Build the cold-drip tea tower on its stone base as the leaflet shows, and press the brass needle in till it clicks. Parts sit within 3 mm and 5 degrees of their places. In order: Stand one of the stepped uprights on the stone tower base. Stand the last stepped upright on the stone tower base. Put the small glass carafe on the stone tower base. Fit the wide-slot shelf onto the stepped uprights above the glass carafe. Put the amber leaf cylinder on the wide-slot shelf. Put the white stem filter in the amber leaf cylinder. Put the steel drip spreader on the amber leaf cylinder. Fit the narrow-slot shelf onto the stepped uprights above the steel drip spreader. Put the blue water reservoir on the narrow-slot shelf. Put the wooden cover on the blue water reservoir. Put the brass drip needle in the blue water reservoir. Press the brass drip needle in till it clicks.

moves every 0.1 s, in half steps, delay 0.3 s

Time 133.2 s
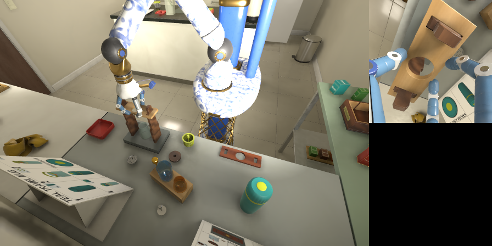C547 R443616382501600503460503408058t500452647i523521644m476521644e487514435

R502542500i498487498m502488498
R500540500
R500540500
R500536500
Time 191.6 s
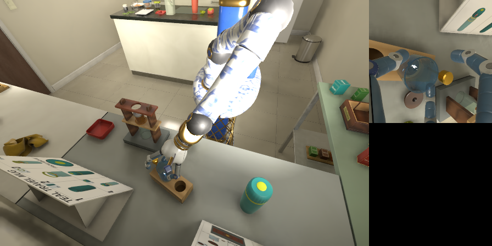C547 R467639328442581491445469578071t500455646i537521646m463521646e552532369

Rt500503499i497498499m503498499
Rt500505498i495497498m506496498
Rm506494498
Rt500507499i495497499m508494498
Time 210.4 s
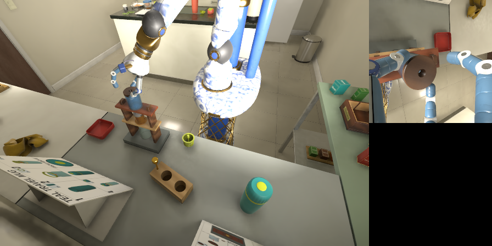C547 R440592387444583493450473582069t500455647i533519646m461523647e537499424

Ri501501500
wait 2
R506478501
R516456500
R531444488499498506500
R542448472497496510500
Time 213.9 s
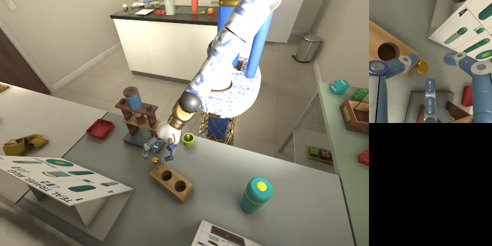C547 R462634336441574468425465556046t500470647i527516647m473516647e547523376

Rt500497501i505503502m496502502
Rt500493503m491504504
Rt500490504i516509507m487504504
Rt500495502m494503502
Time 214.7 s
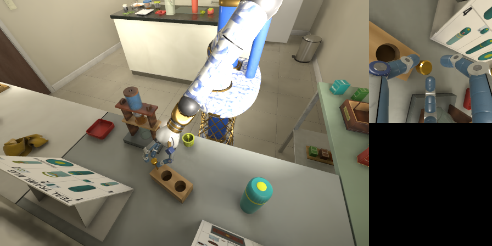C547 R461636336442574468425466556040t500471647i523513646m475514647e545525373

R504486497
R495500493
R491514491
R491520493
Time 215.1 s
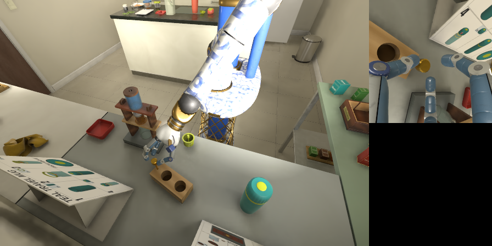C547 R462634336442574467425466556039t500472646i523514647m476514646e546523376

R493514497
hold
R500500500
hold
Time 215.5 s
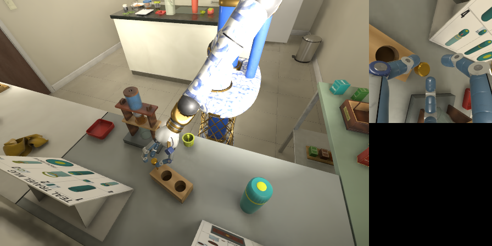C547 R461635335442574468425465556039t500473647i523514647m476514646e545525374

R500500500
Rt500501500i500499500
Rt500506500i495497500m504497501
Rt500512500i490494500m509494501
Rt500512500i489494500m510494500
Rt500506500i495497500m505497500
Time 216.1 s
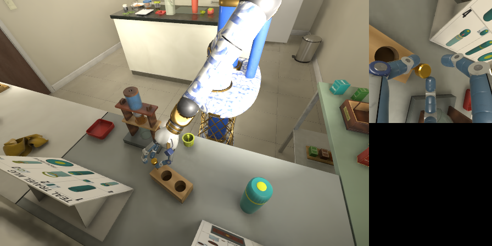C547 R460636335442574468425465556039t500473647i523514647m476514646e544526373

Rt500503499i499499499m504497498
Rt500505497i496498497m508493495
Rt500509495i492496495m512491493
Rt500511495i490495495m514490493
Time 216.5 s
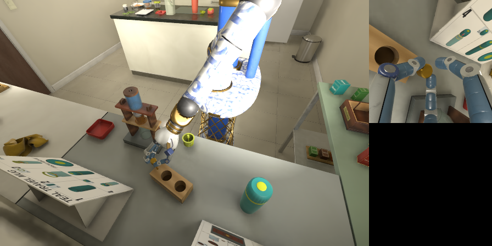C547 R460636335442574468425466556022t500482648i514508647m481513648e544526373

Ri493496497
Rt500509496m512488493
hold
hold
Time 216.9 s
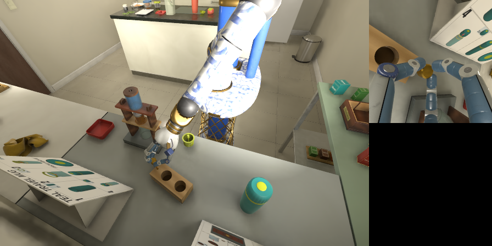C547 R460636335442574468425466556017t500483647i509506643m483513647e544526373

R500482500
R500462500
R500446502i501500500m511487493
R500436502
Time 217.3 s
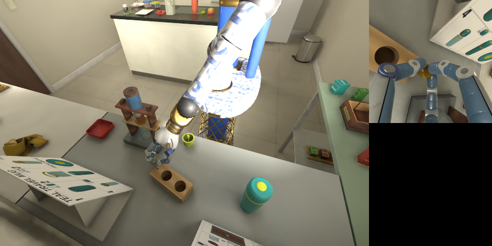C547 R460636335442574468425466556013t500483646i504503641m483514647e544526373

R497428505500504502500
R495422511500506502500
R493412521500510502500m510486493
R489406534498512502500
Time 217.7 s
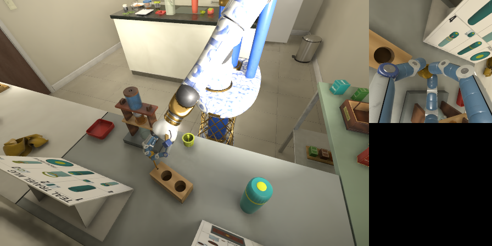C547 R460626335442575467425466556013t500483646i505503641m483513647e545518381

R486406540499514504500
R484408543501514504500e525476559
R484408543500514502500e519476562
R481410549500514502500e517480560
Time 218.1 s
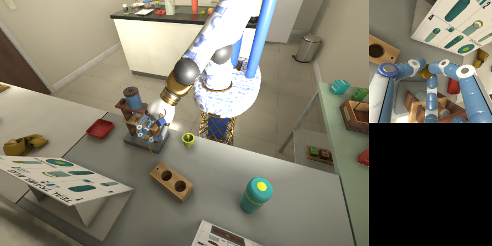C547 R459605341439574471429466562013t500483646i505503641m483513647e550510394

R481412553501514504500e516486556
R481414553501514504500
R478414558500516502500
R477416562500516500500
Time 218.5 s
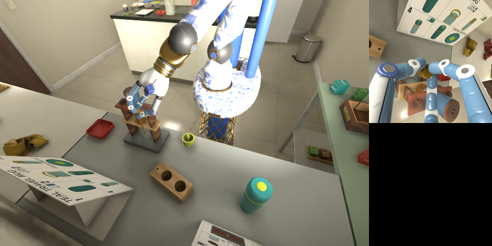C547 R455586351436573477436465568013t500483646i505503641m483513647e553504408

R477418564502514502500m510485493
R475422566502514502500
R470430573500516502500
R466446576500516500500
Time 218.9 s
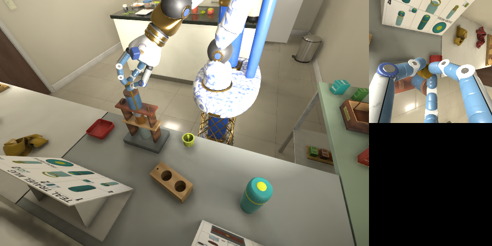C547 R451568364434573483443465574013t500483646i505503641m483513647e556502419

R470476571502514500500
R474508558502512502500
R483526535e502504486
R494532513
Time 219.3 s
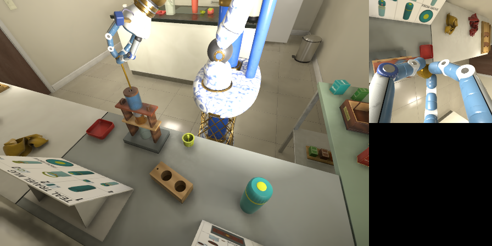C547 R445556379433574490450466580013t500483647i505503641m483512647e559502423

R501522504500502500500
hold
hold
hold
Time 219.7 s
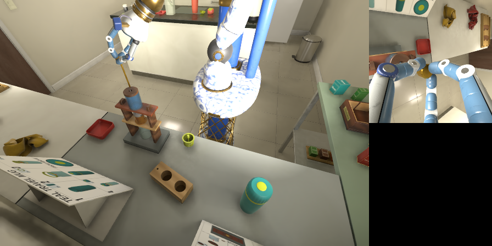C547 R442561386432573493454465581013t500483647i505503641m483512647e559503421

R498500498
R498504498500500498500m509485493
R498508500499500496500
R498508500
R498508500
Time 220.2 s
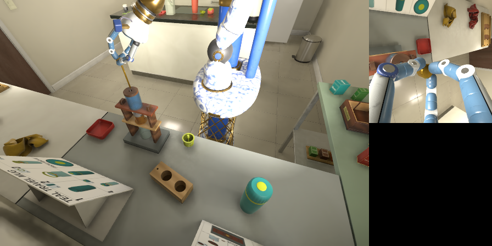C547 R442562386433574494454465582013t500483647i505503641m483512647e559503421

R500510500
R500508500
hold
hold
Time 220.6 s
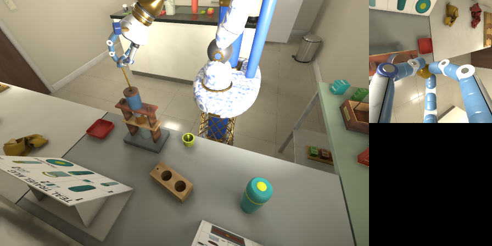C547 R442564386434575494454466582014t500482647i505503641m482511647e558502421

hold
R500518500
R500538500
R500550500
R500552502
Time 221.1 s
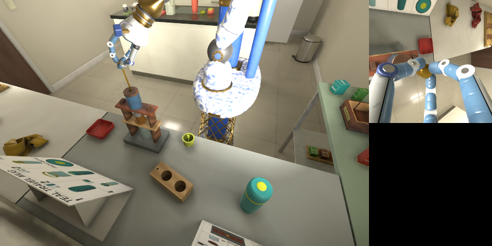C547 R442565386434575493454466582014t500482647i505503641m482511647e558502421

R502554500
R502554500e483498492
R500546500
R500538500
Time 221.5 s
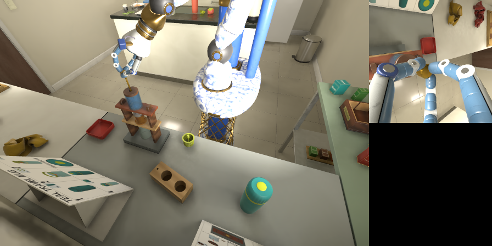C547 R442574386434575494454466582014t500482647i505503641m482511647e556502418

R502522500
hold
R500500500
hold
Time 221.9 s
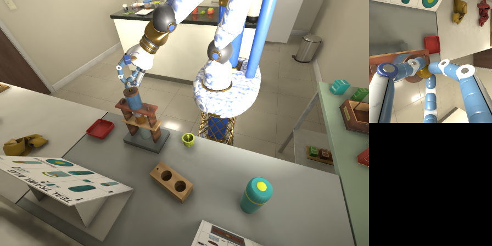C547 R442585386434574494454466582014t500482647i505503641m482511647e552502416

hold
hold
R500502500
R500508500
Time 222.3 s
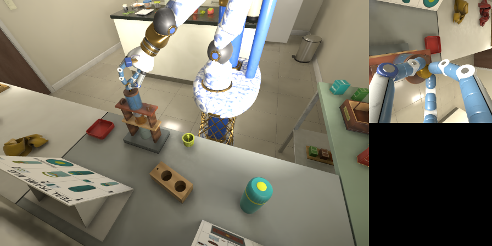C547 R442586386434574494454466582014t500482647i505503641m482511647e552502415

R500510500
R500508502
R500510502
R500512500
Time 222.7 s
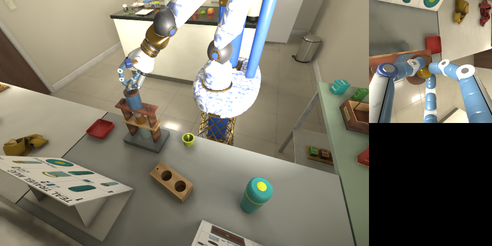C547 R442587386433574494454466582014t500482647i505503641m482511647e552502415

R500514500
R500514500
hold
hold
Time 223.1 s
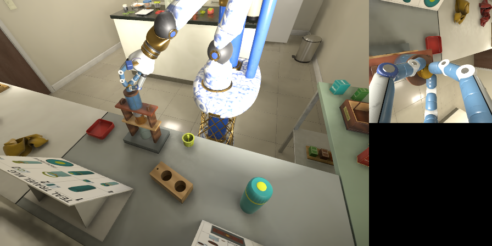C547 R442588386433574494454466582013t500483646i505503641m483512647e551502414

hold
R498500502
R498496502
R500494500
R500492500
hold
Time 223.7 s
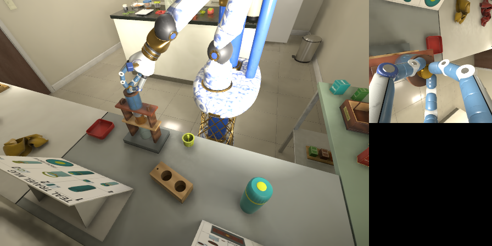C547 R442589386433574494454466582013t500483646i505503641m482512647e551502414

hold
hold
R500500500
R500502498
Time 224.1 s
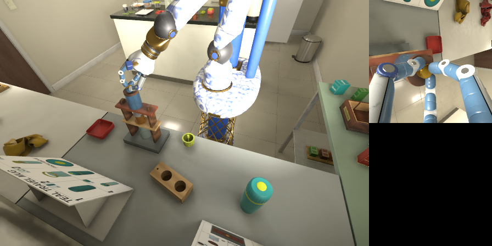C547 R442588386434575494454466582014t500482647i505503641m481511647e551502414

R500502498
R500502500
hold
hold
R500500500
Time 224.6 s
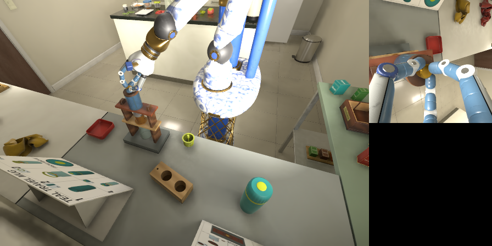C547 R442589386434574494454466582014t500482647i505503641m481511647e551502414

hold
hold
Rt500507497m509491496
Rt500503499m503497499
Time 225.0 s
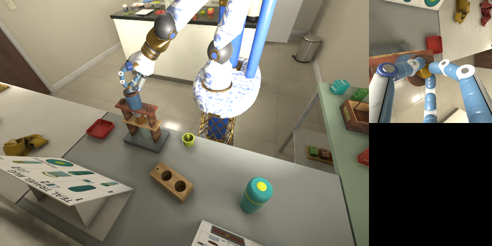C547 R442589386434574494454466582014t500482647i505503641m481511647e551502414

Rt500499500m499500500
Rt500498500i501501500m499500500
Ri502501500m498500499
Rt500498500i503502501
Rt500494500i508505502m495502500
Ri511507504m496502500
Ri511507504m498501500
Rt500499500i509505503m501499500
Rt500501500m502499500
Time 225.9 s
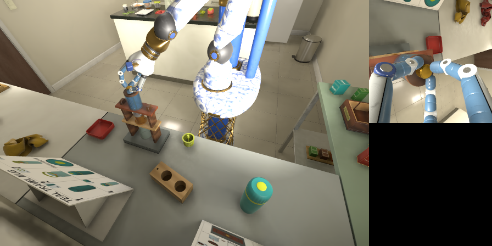C547 R442589386434574494454466582022t500478647i508505642m478513647e551502414

hold
hold
hold
Ri501501501
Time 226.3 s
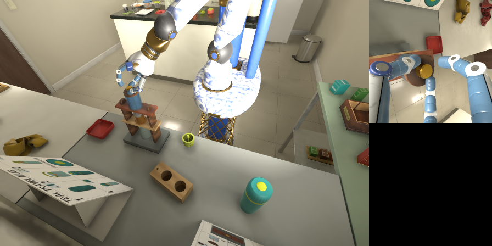C547 R442589386434574494454466582034t500475647i520512646m477513647e551502414

hold
hold
R500498500
hold
R500498500
R500498500
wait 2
R508478501t500498500i502501500m499500500
R516458502500500498500t500492500i506504500m494503500
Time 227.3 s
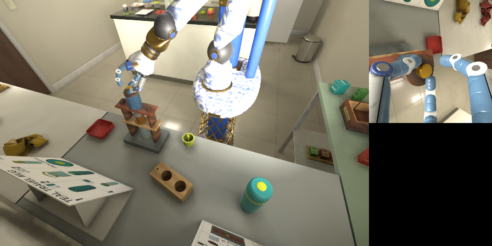C547 R442589386434574494454466582034t500475647i522513647m478513647e551502414

R510452499502500488500t500487500i511506500m489506500
R493456495505502477500t500484500i514508500m486508500
R473466492505502467500t500483500i516509500m484509500e419480538
R462476491503502463500t500487499i512507499m488507499e382480551
